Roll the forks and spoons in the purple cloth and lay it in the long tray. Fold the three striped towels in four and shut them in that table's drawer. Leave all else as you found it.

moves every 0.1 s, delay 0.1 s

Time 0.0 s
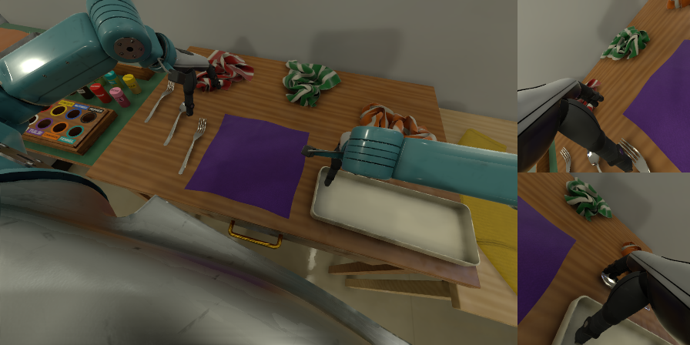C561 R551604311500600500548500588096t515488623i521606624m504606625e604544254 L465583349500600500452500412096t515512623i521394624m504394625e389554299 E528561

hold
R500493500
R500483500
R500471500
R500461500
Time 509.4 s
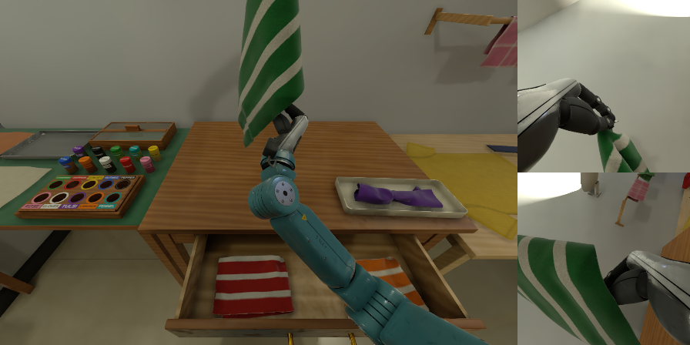C542 R509539349455459580587499549000t515542626i521552626m506549627e555601266 L508455355530555578507580441000t516454624i523448626m503456624e438481270 E500542

R499501500498498500500 L498507501494506510500
R499502500499498500500 L498509501493507511500
R498503500499497499500 L498509500492507511500
R498504500499497499500 L497509500492507511500
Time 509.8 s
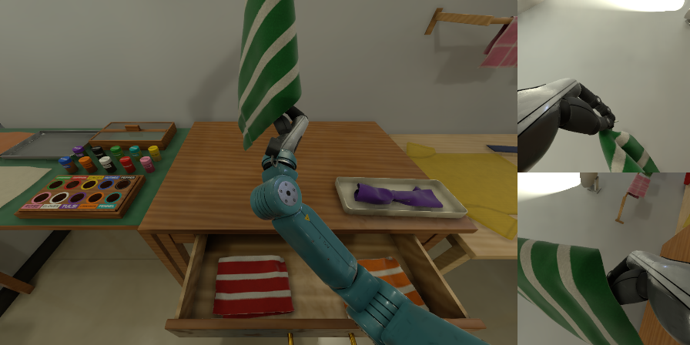C542 R509539349453460579586500551000t515542626i521552626m506549627e556601266 L507459355528566570490574434000t516454624i523448626m503456624e437481271 E500542

R499503499499498499500 L497510500493507511500
R498504499499497499500 L496511500494508511500
R497504500498497499500 L496511499496508512500
R497506499498497499500 L496511498497509512500
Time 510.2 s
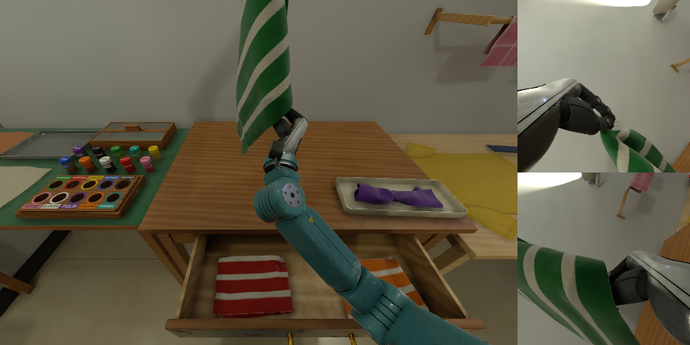C542 R508541349449463578584500555000t515542626i521552626m506549627e558602265 L506463355523576560471564429000t516454624i523448626m503456624e438483273 E500542

R497507498498497498500 L495512498498509511500
R496509498498497498500 L494512498498510511500
R495510498497497498500 L494512498498510512500
R495511498497496498500 L494513498498510512500
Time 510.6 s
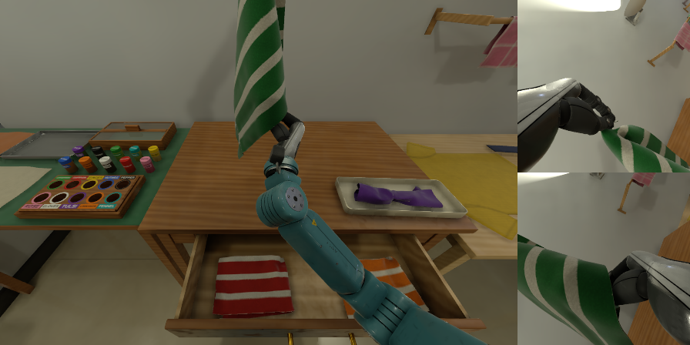C542 R506544348445466576581500558000t515542626i521552626m506549627e559603264 L503469354518582555451556433000t516454624i523448626m503456624e437485275 E500542

R496511497498496498500 L494513497499510511500
R495512497498497499500e507502497 L494513497499510511500e495502502
R495512497498497499500 L494513497498509511500
R495511498498497498500 L494512496498509511500
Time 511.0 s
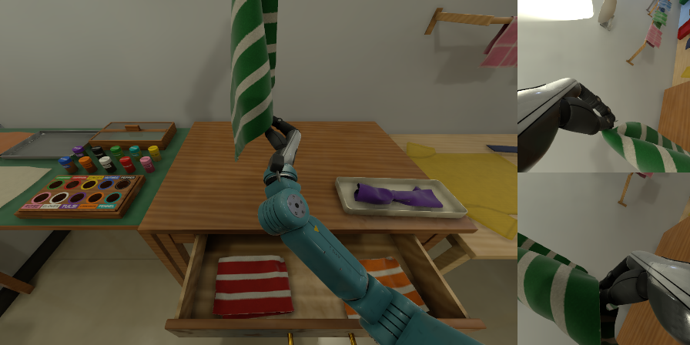C542 R504550347441470575578500562000t515542626i521552626m506549627e561604262 L501475352511585551434545440000t515454624i523448626m503456624e435487277 E500542

R496511497497496498500 L495512496498510511500
R496511497497496498500 L494512497499511511500
R496510497498496498500 L495512496500512509500
R496509497499497498500 L494512496500512508500
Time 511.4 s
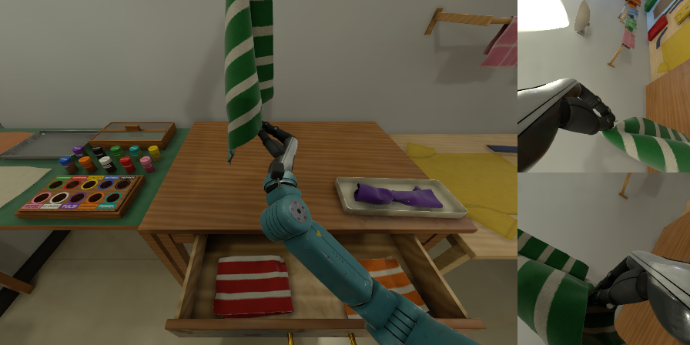C542 R502554346436475572575500566000t515542626i521552626m506549627e564605261 L498480351505587549419532451000t515454624i523448626m503456624e435489278 E500542

R496510497498497498500 L494512495500512508500
R496511497498497498500 L494512495500513509500
R496511497498496498500i498476489 L495511495500513508500
R496511496498496498500 L494512495500512508500
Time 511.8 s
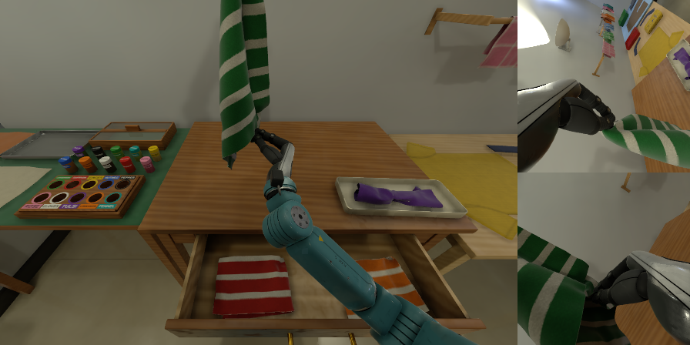C542 R500559344432478570572500570000t515542626i521552626m506549627e566606259 L495485349504587548408522467000t515454624i523448626m503456624e432491280 E500542

R496511496498497498500e508500499 L494512495500512508500
R496511496498497498500 L495511494500513508500
R496510497498497498500 L495511494500513508500
R497510497498496498500 L495511495500513509500
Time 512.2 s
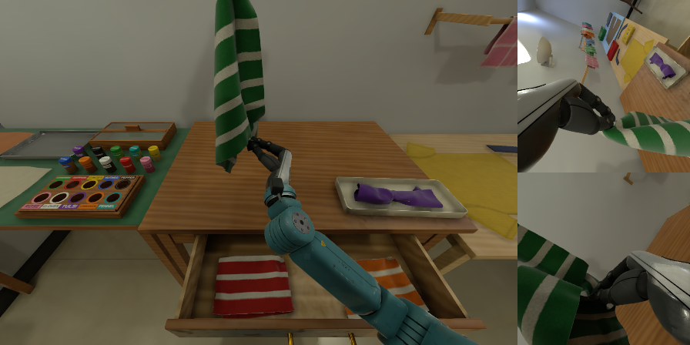C542 R498564343428482567568500573000t515542626i521552626m506549627e569606258 L493490346502588548402511485000t515454624i523448626m503456624e431494282 E500542

R497510497498496498500 L495510495500512509500
R497509496498497498500 L496510494500512508500
R497508496498497498500 L495509494500513508500
R498508497498496497500 L494508495500513508500
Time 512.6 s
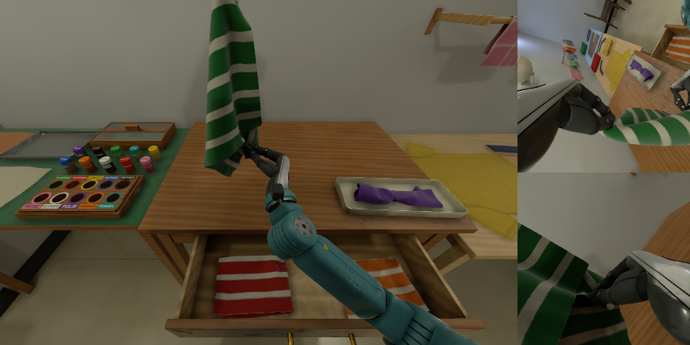C542 R497568341424486564565500576000t515542626i521552626m506549627e571606257 L491494344500588548400499503000t515454624i523448626m503456624e432495283 E500542

R499507498498496497500 L495508495500512508500
R500505498498497498500 L495508495500512509500
R500504498498496498500 L494507495500512509500
R501503498499496498500 L495505495500512509500
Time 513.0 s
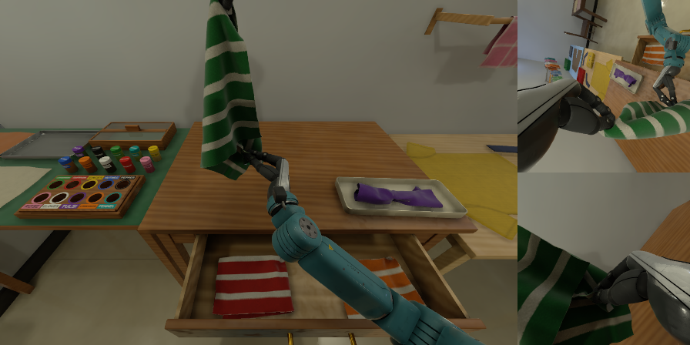C542 R496571340421491560561500580000t515542626i521552626m506549627e574606257 L488497342498587549403487521000t515453624i523448626m503456624e434496284 E500542

R501503498499496497500 L495505495500511510500
R501504498498495497500 L495505495500511511500
R502503498498495497500 L495505495501511510500
R502503498498495497500 L496505495501511510500
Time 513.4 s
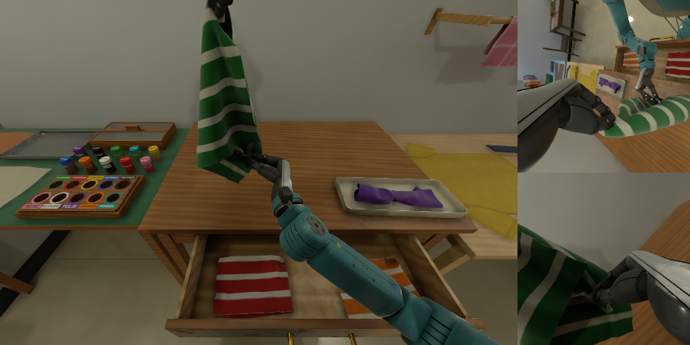C542 R496572339417495555555500583000t515542626i521551626m506549627e578604258 L486500340494587549411473537000t515453624i523448626m503456624e439495283 E500542

R502503499498495497500 L495505495500511510500
R503503499498495497500 L495505495500511511500
R504502499498495497500 L495505495501511511500
R503502499498495497500e516489506 L495504495501511510500
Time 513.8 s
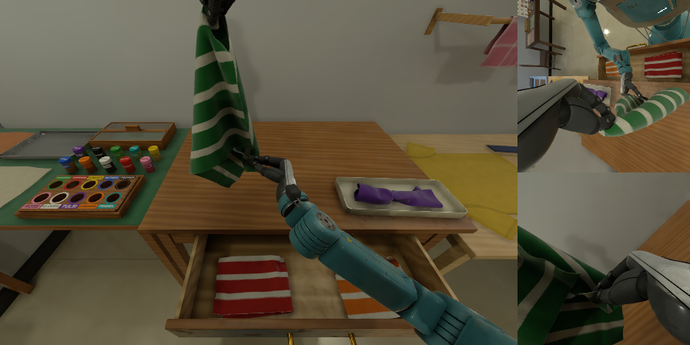C542 R497574338413500549549500587000t515542626i521551626m506549627e584602260 L484502338490585551423460550000t515453624i523448626m503456624e443494283 E500542

R503501499499495497500 L494503496500511510500
R504501499499496497500 L494504497500511510500
R505501500498496497500 L495504497501511510500e506494496
R504500500498495497500 L494504498501511510500e503492493
